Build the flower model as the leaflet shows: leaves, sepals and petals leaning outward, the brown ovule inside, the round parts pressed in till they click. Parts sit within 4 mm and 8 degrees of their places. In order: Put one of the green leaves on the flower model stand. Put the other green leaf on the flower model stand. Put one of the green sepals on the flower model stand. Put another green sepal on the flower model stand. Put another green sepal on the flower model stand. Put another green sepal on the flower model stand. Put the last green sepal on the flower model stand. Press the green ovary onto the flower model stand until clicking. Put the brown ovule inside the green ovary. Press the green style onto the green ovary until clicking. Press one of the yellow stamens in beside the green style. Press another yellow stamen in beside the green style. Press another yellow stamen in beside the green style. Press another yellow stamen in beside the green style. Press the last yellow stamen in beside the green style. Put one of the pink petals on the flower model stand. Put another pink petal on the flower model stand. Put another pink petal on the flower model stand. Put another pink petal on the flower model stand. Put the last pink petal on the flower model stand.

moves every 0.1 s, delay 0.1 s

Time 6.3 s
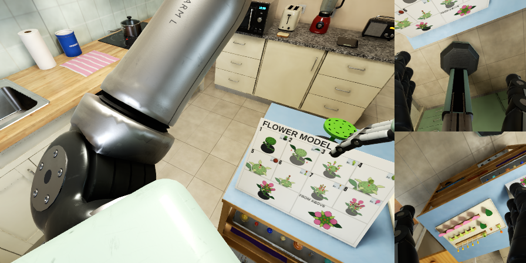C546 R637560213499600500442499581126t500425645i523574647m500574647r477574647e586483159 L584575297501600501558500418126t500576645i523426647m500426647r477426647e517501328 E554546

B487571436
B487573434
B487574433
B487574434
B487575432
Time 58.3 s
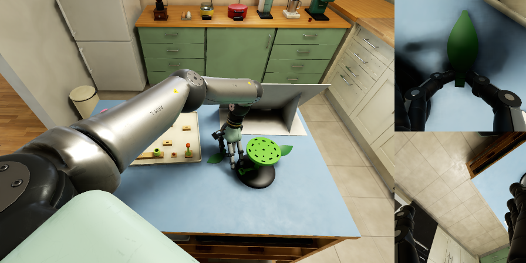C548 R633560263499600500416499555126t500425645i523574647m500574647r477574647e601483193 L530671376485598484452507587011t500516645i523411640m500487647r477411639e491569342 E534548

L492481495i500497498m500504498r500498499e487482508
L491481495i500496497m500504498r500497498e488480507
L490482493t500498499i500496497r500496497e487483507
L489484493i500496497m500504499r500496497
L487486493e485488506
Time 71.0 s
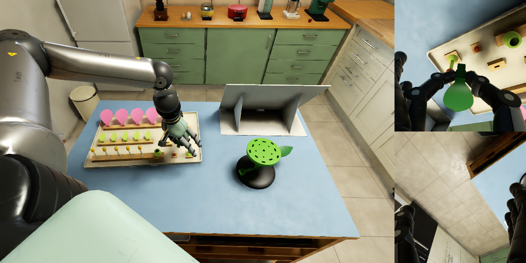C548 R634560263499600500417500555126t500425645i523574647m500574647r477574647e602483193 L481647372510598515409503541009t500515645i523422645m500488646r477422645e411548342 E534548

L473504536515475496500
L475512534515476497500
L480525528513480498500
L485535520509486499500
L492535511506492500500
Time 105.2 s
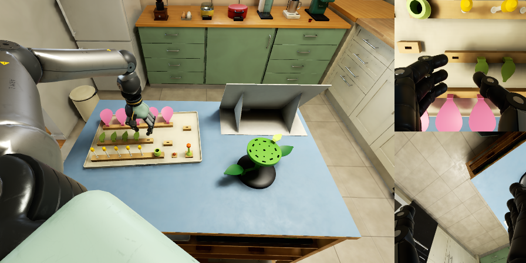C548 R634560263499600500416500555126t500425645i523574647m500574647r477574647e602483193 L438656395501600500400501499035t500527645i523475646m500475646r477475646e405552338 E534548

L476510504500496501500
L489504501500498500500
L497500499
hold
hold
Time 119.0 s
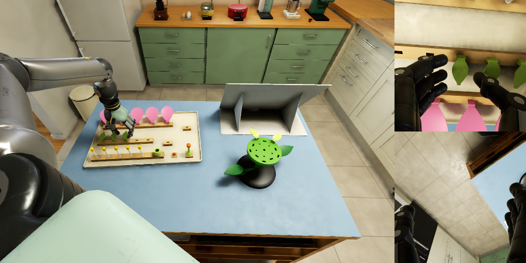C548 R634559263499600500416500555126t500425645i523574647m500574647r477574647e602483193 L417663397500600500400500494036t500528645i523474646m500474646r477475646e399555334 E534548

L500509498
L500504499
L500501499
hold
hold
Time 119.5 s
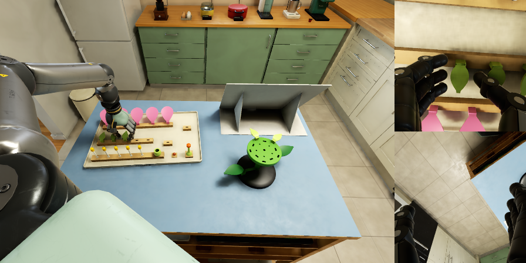C548 R634560263499600500416500555126t500425645i523574647m500574647r477574647e602483193 L417667397500600500400500494036t500528645i523474646m500474646r477475646e400557335 E534548

Lt500499500i500501500m500501500r500501500
Lt500496500i500505500m500505500r500504500
hold
Lt500496500i500505500m500505500r500504500
Lt500496500i500504500m500504500r500504500
Lt500496500m500503500r500504500
Lt500499500i500501500m500501500r500500501
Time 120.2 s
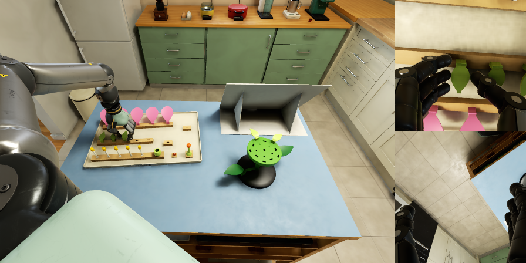C548 R634560263499600500416500555126t500425645i523574647m500574647r477574647e602483193 L417667397500600500400500494025t500523644i523480646m500480646r477479646e400557335 E534548

Lt500497499i500501500m500502499r500501500
Lt500497499m500503499
L501495498t500495499i500503499m500504499r500502499
L501490498t500496499
L501484499
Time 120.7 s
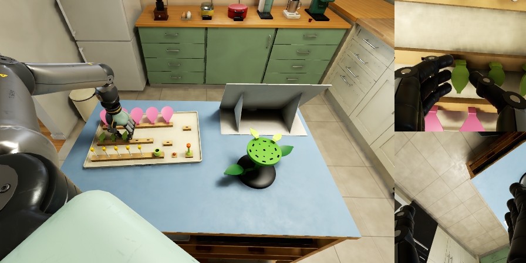C548 R634560263499600500416500555126t500425645i523574647m500574647r477574647e602483193 L417667397500600500400500494023t500521644i523482646m500480646r477481646e400557335 E534548

L500482499i500501500m500505499r500501500
L500488499
hold
hold
hold
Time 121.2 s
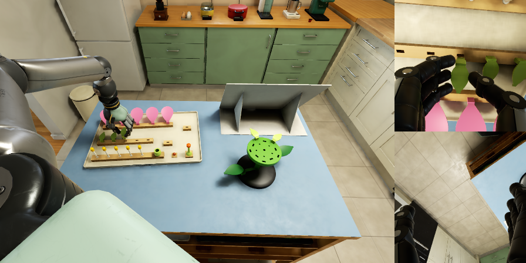C548 R634560263499600500416500555126t500425645i523574647m500574647r477574647e602483193 L417661397500600500400500494022t500520644i523484646m500480647r477483646e398556333 E534548

L507493496500507500500
L516486493500516500500
L526484489500527500500
L534485487500536500500
L539486486500541500500
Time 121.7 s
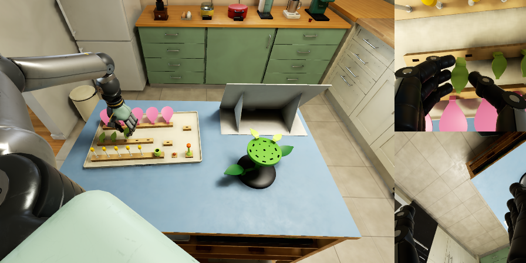C548 R634559263499600500416500555126t500425645i523574647m500574647r477574647e602483193 L424657395500600500402500518022t500520644i523484646m500480647r477483646e398554333 E534548

L540487486500542499500
L540487486500542499500
Re500500501 L540487485500543499500e513491509
L540488485500543500500
L541487485500543499500
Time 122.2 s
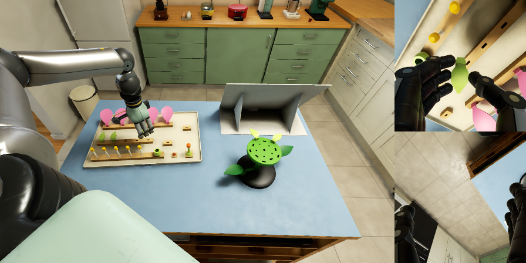C548 R634560263499600500416500555126t500425645i523574647m500574647r477574647e602483193 L445650387500600500444500583022t500520644i523484646m500480647r477483646e400551335 E534548

L540488485499543499500
L540488485499543499500
L540488486499543499500e525489514
L540489486500543499500
L541489485500543499500
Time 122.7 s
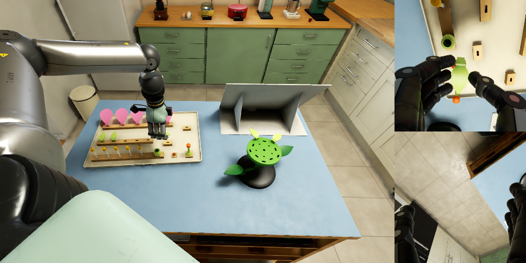C548 R634560263499600500417500555126t500425645i523574647m500574647r477574647e602483193 L467644380501600499522500597022t500520644i523484646m500480647r477483646e410547341 E534548

L540489484499543499500
L541488485499543499500e533487512
L541488486500543499500
L540489486500544499500
L539489485499543499500
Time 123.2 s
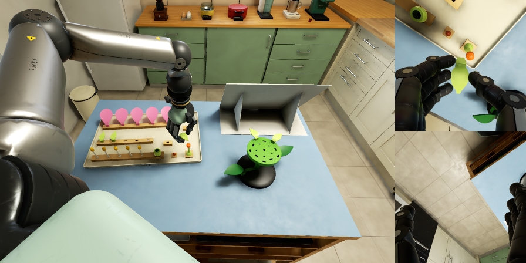C548 R634560263499600500416500555126t500425645i523574647m500574647r477574647e602483193 L489638372501600499587500550022t500520644i523484646m500480647r477483646e425540347 E534548

L539489485500543499500
L540490486500543499500e540487505
L540490486500543500500e542486503
L540490486499543500500e541488501
L540490485499543499500e542488498
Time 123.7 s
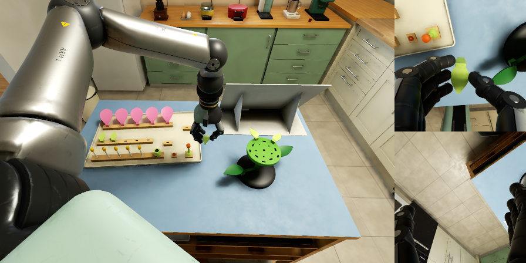C548 R634560263499600500416500555126t500425645i523574647m500574647r477574647e602483193 L511633365499600498596500471022t500520644i523484646m500480647r477483646e445534350 E534548

L539490486500542499500
L539491486500543499500
L539491486500543499500
L535493487500539500500
L529496489500532500500
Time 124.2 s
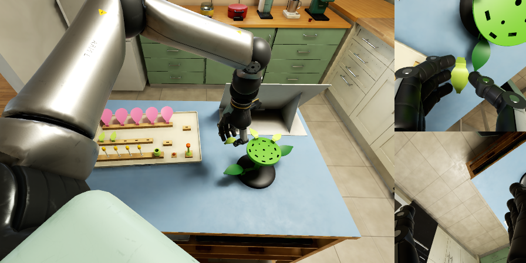C548 R633560263499600500416500555126t500425645i523574647m500574647r477574647e601483193 L533628357498600499544500410022t500520644i523484646m500480647r477483646e466527348 E534548

L520502492500523499500
L511507495500514499500
L504506498500507500500m500506498
hold
hold
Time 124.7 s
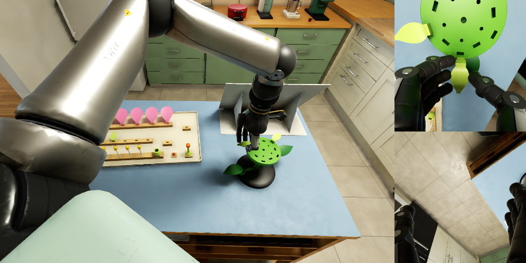C548 R633560263499600500416500555126t500425645i523574647m500574647r477574647e601483193 L543630354497600500507500400022t500520644i523484646m500480647r477483646e477527345 E534548

hold
hold
hold
L498499500
L497500500
L497500500
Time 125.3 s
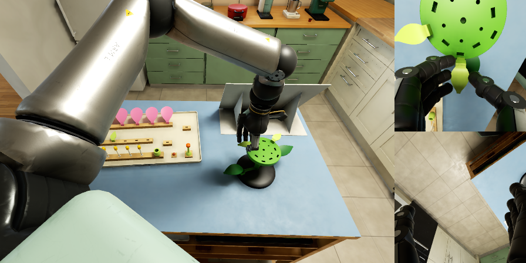C548 R633560263499600500416500555126t500425645i523574647m500574647r477574647e601483193 L543630354498600500507500400022t500520644i523484646m500480647r477483646e477527345 E534548

hold
hold
L502500500
L505501500
L503502500
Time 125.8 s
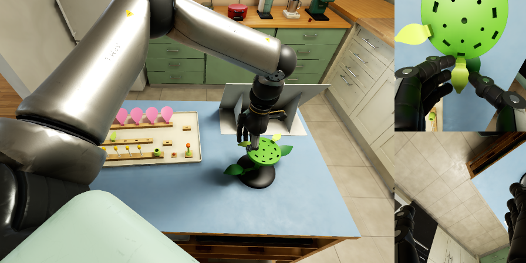C548 R633560263499600500416500555126t500425645i523574647m500574647r477574647e601483193 L544630354498600500507500400022t500520644i523484646m500480647r477483646e478527345 E534548

L500501500
L499501500
L498502499
L498503499
L499504499
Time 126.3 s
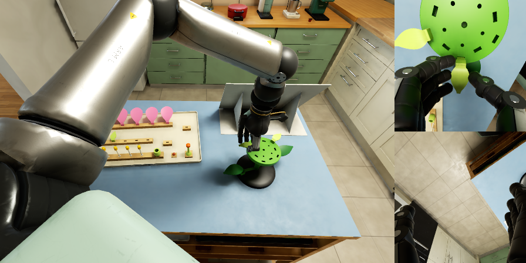C548 R633560263499600500416500555126t500425645i523574647m500574647r477574647e601483193 L544631354498600500507500400022t500520644i523484646m500480647r477483646e479528345 E534548

hold
hold
hold
hold
L499502500
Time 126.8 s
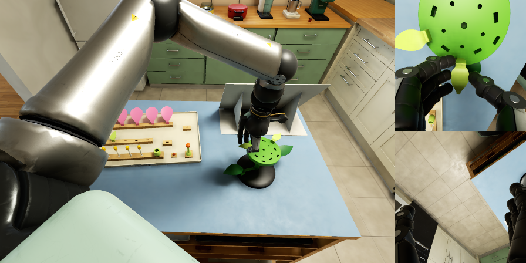C548 R633560263499600500416500555126t500425645i523574647m500574647r477574647e601483193 L545632354498600500507500400022t500520644i523484646m500480647r477483646e479528345 E534548

L499505500
L499506499
L499504499t500498500m500504499
Lt500499500m500502500
L499500500t500501500m500499500
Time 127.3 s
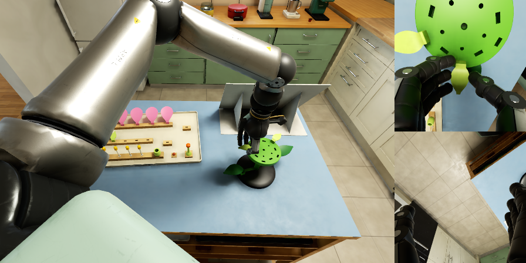C548 R633560263499600500416500555126t500425645i523574647m500574647r477574647e601483193 L545635354497600500507500400022t500521644i523484646m500480647r477483646e480530345 E534548

Li500499500r500499500
Lt500501500i500498500m500499500r500498500
Lt500501500m500499500
Lt500503500i500496500m500497500r500496500
Lt500504500i500496500m500496500r500496500
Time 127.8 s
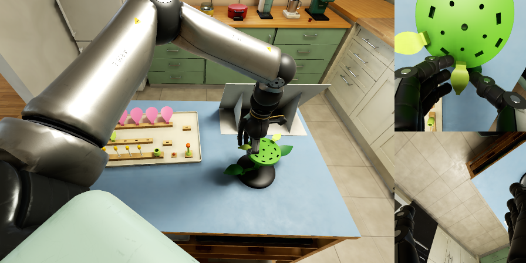C548 R633560263499600500416500555126t500425645i523574647m500574647r477574647e601483193 L545635354498600500507500400026t500522645i523483646m500479647r477481646e480530345 E534548

L498499499i500494500m500496500r500495500
Lt500503500i500495501
Li500496501r500497501
hold
L498497500
L495485501i500499500
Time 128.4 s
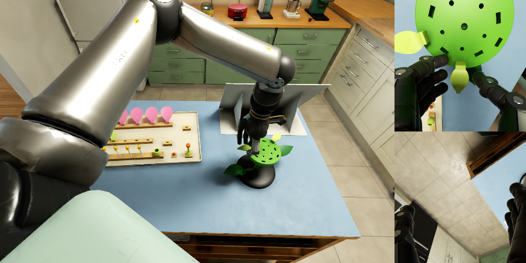C548 R633560263499600500416500555126t500425645i523574647m500574647r477574647e601483193 L545635354498600500507500400034t500527645i523476647m500474647r477475647e480530345 E534548

L489475503
L470480510
L453494517
L457513515499500500500
L472525510
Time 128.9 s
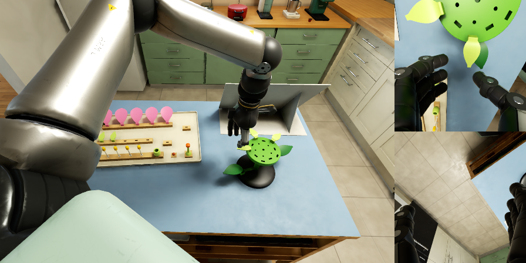C548 R633560263499600500416499555126t500425645i523574647m500574647r477574647e601483193 L533628359498600500507501400035t500527645i523475647m500474647r477475647e467525347 E534548

L487520504
hold
L500499498
hold
hold
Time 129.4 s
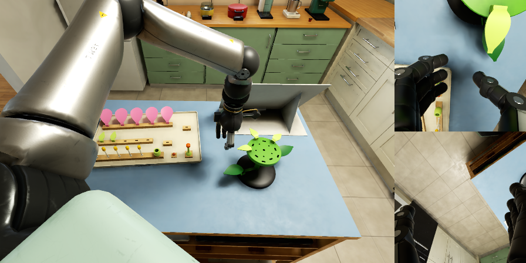C548 R633560263499600500416500555126t500425645i523574647m500574647r477574647e601483193 L526635361498600500507500400035t500527645i523475647m500474647r477475647e462529348 E534548

hold
B500499505
B502495519
B504491537
B505487551
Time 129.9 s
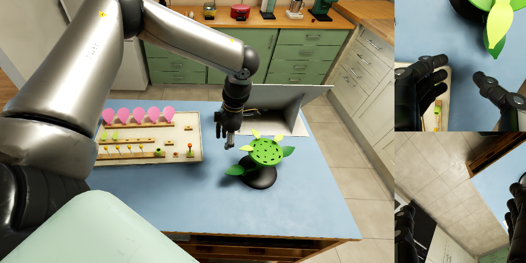C548 R634559263499600500416500555126t500425645i523574647m500574647r477574647e602483193 L526635361498600500507500400035t500527645i523475647m500474647r477475647e463529349 E534548

B506485557
B507485558
B506487550
B503491534
B501496516
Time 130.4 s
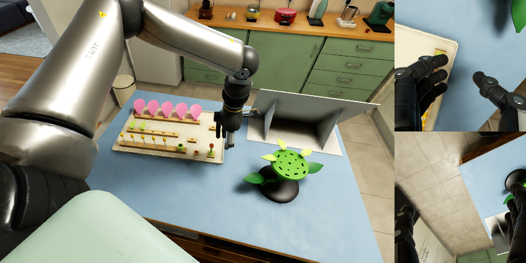C548 R633560263499600500416500555126t500425645i523574647m500574647r477574647e601483193 L526635361498600500507500400035t500527645i523475647m500474647r477475647e462529349 E534548

hold
hold
hold
hold
hold
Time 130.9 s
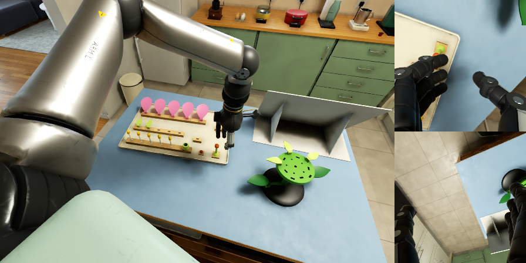C548 R633559263499600500416500555126t500425645i523574647m500574647r477574647e601483193 L526635361498600500507500400035t500527645i523475647m500474647r477475647e463529349 E534548

hold
hold
hold
L493498503500491500500
L486498508500480500500
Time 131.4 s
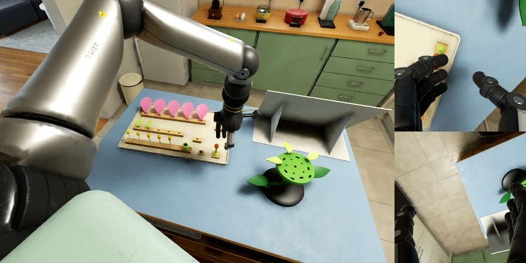C548 R633560263499600500416500555126t500425645i523574647m500574647r477574647e601483193 L526635361498600500507500400035t500527645i523475647m500474647r477475647e463529349 E534548

L479500512500471500500
L475503515501464500500
L471505517501459500500
L470505517500458500500
L470506517500457500500
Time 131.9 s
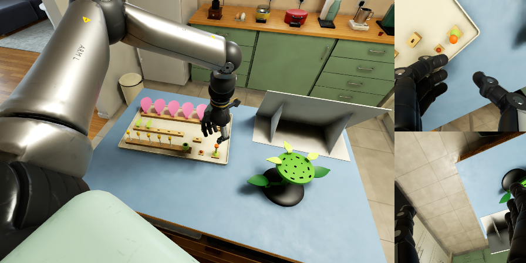C548 R633560263499600500416500555126t500425645i523574647m500574647r477574647e601483193 L515636368498600499560500420035t500527645i523475647m500474647r477475647e452533350 E534548

L471506517501456500500
L471507517501457501500e481510500
L470507517501457501500e481510499
L471507517501457500500e480510498
L470507517501456500500
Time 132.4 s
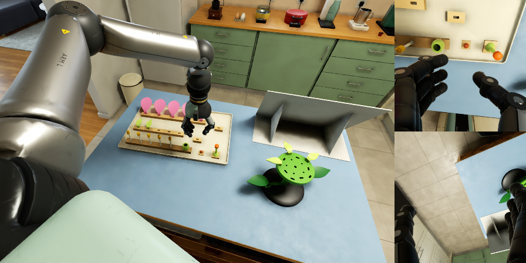C548 R633560263499600500416500555126t500425645i523574647m500574647r477574647e601483193 L500640378500600498599500489035t500527645i523475647m500474647r477475647e438539350 E534548

L470507518501456501500
L471507517500457501500
L471507517500457501500
L471507517501457501500
L472508517501457501500
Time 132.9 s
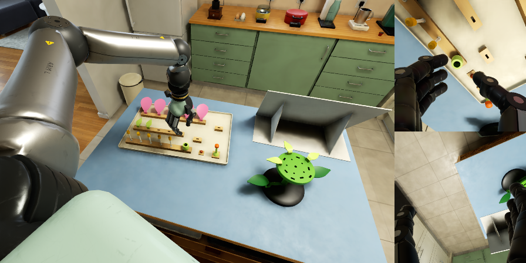C548 R633559263499600500416500555126t500425645i523574647m500574647r477574647e601483193 L484644389501600498575500566035t500527645i523475647m500474647r477475647e428545349 E534548

L472508517501457501500e491506498
L471508517501457501500
L471507517501457501500
L472508516501457500500
L472508517501457500500
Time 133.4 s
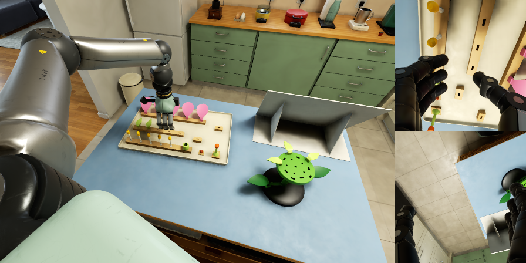C548 R634559263499600500416500555126t500425645i523574647m500574647r477574647e601483193 L468649399500600500503500600035t500527645i523475647m500474647r477475647e423550347 E534548

L471508517500457501500
L472508516500457501500
L472509517501457501500
L472509517501458501500
L475509515500462501500
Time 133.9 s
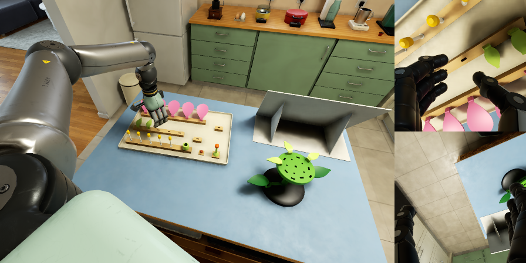C548 R634559263499600500416500555126t500425645i523574647m500574647r477574647e602483193 L453654409500600500429500570035t500527645i523475647m500474647r477475647e422556347 E534548

L478509512500467500500
L483508509501474500500
L488507506501482501500
L494504502501490501500
L499500500
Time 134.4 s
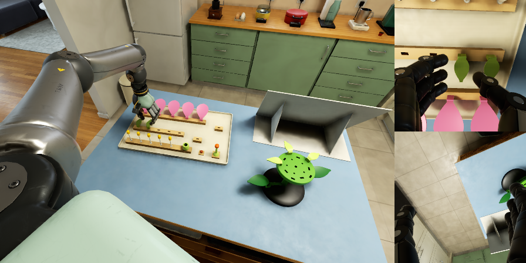C548 R634559263499600500416500555126t500425645i523574647m500574647r477574647e602483193 L442660416500600499402500521035t500527645i523475647m500474647r477475647e427562348 E534548

hold
hold
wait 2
L501498498
L501498497
L501498497
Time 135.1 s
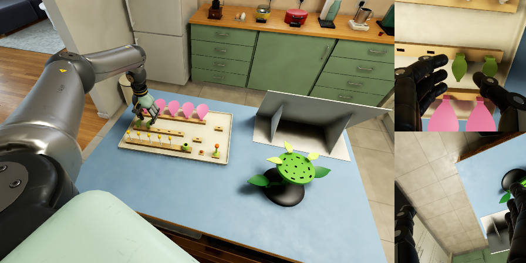C548 R634559263499600500416500555126t500425645i523574647m500574647r477574647e602483193 L442660416500600500402500518035t500527645i523475647m500474647r477475647e427562348 E534548

hold
hold
hold
L500505499
L500511499
L500513498e509507502
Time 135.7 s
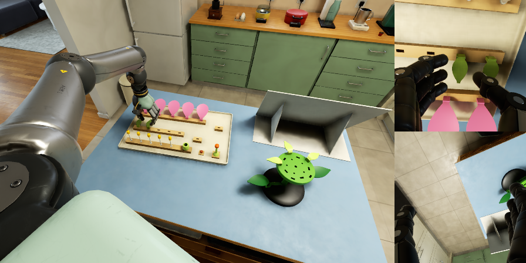C548 R634559263499600500416500555126t500425645i523574647m500574647r477574647e602483193 L442662416500600500402500518035t500527645i523475647m500474647r477475647e427562348 E534548

L500512498e508505502
L499509498
L500505498
hold
L500499499
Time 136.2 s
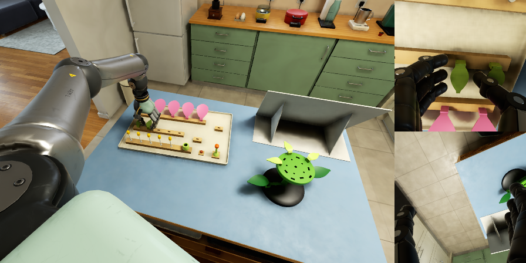C548 R634560263499600500416500555126t500425645i523574647m500574647r477574647e602483193 L442667416500600500402500518035t500527645i523475647m500474647r477475647e429565348 E534548

Lt500499500i500502500m500502500r500502500
Lt500496500i500505500m500506500r500506500
Li500505500
Lt500496500i500505500m500506500r500505500
Lt500496501
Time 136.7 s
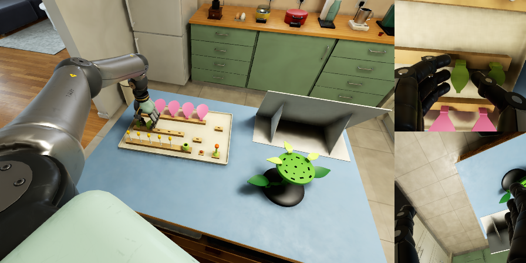C548 R634560263499600500416500555126t500425645i523574647m500574647r477574647e602483193 L442667416500600500402500518027t500524645i523479647m500479647r477480647e429565348 E534548

Lt500498500i500501500
Lt500496499i500502499m500503499r500503499
Lt500496498
L500498498t500495498i500503499m500505498r500504499
L500494498
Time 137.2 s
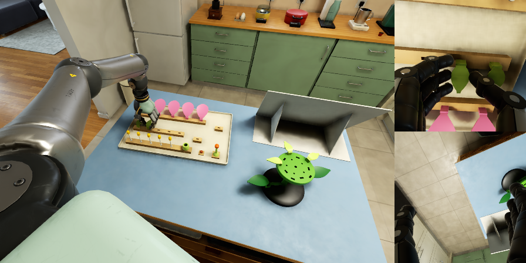C548 R634560263499600500416500555126t500425645i523574647m500574647r477574647e602483193 L442667416500600500402500518023t500521644i523482646m500480647r477483646e429565348 E534548

L500490498m500506498
L500485498
L500483498
L501488498
hold
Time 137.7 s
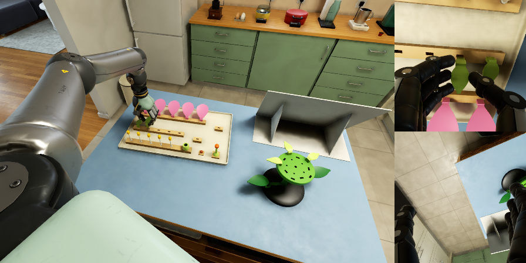C548 R634560263499600500416500555126t500425645i523574647m500574647r477574647e602483193 L442661416500600500402500518022t500520644i523484646m500481647r477485646e427562348 E534548

hold
L500499499
hold
L501496497500501500500
L505486493500504500500
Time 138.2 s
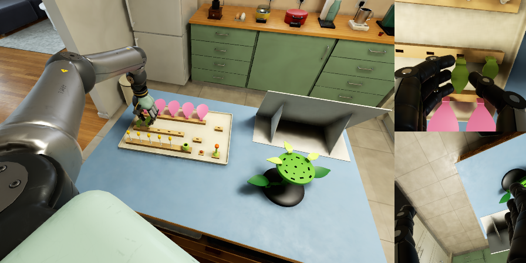C548 R634560263499600500416500555126t500425645i523574647m500574647r477574647e602483192 L442661416500600500402500519022t500520644i523484646m500481647r477485646e427562348 E534548

L511475487500509500500
L523471474500518499500
L535472462499527499500e479482493
L543474455499534500500e487480494
L547479454500537500500e495482497
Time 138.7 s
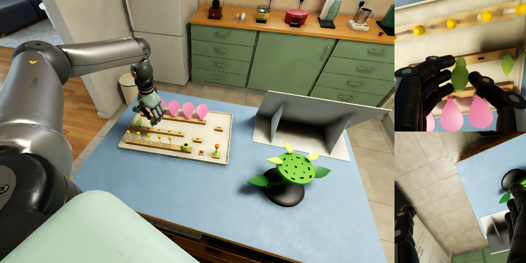C548 R634559263499600500416500555126t500425645i523574647m500574647r477574647e602483193 L454648403500600500413500550022t500520644i523484646m500481647r477485646e417554345 E534548

L550482454500538500500e504482501
L550484454499538500500e513485505
L552485455499539500500e520487508
L553487455499540500500e527487510
L553487456499540500500e533481510
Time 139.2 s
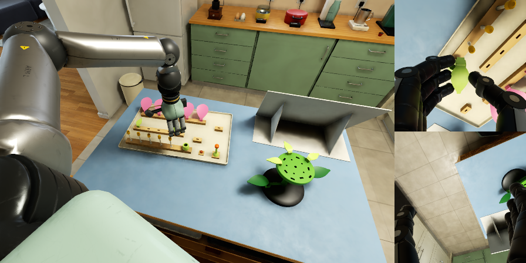C548 R634560263499600500416500555126t500425645i523574647m500574647r477574647e602483193 L481640379499600501469499595022t500520644i523484646m500481647r477485646e418546345 E534548

L553488458499540499500e537480509
L553489459499540499500
L555489459499541499500
L556490460500542500500
L556491462500542499500e556488502
